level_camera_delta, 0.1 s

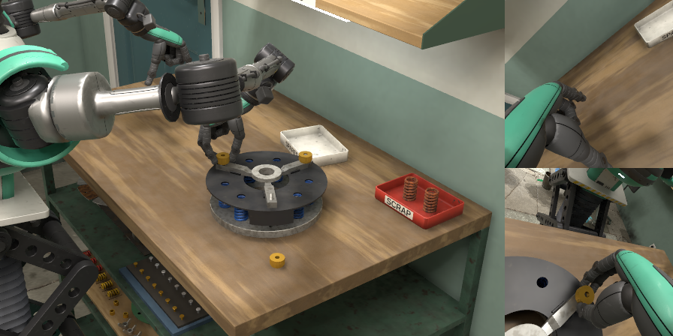R -62 701 1315, 0 100 -2, -100 0 1, 18, tips 13 28 125, 23 62 126, 6 60 125, -10 43 56, -22 42 51. L -194 650 1625, 1 100 0, -83 0 -55, 72, tips 16 13 123, 15 -106 124, 6 -43 74, -10 -40 66, -22 -39 59. Base. Camera 796, 0 48 87, 100 0 0

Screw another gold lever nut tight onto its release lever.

R498502499500564500485t504521493i498486494m501496498r500500500l500500501 L500500500500500500501t500500500i500500500m500500500r500500500l500500499 B500500500
